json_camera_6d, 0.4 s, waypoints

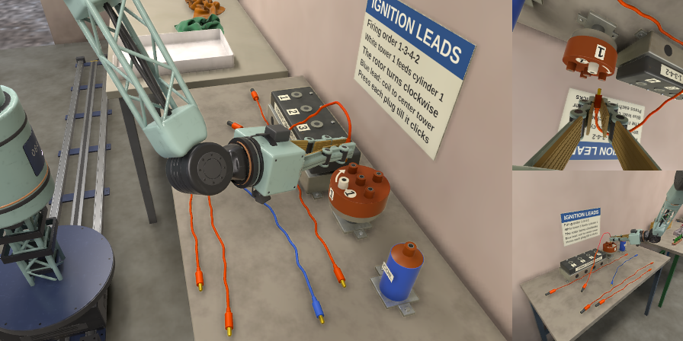R 179 -47 844, 80 -13 58, -57 -46 68, 14. Camera 712, 0 -77 -64
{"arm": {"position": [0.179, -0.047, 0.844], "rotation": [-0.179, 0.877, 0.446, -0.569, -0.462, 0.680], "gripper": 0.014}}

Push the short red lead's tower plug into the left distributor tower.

{"arm": {"position": [0.203, -0.050, 0.863], "rotation": [-0.171, 0.818, 0.549, -0.499, -0.553, 0.668], "gripper": 0.000}}
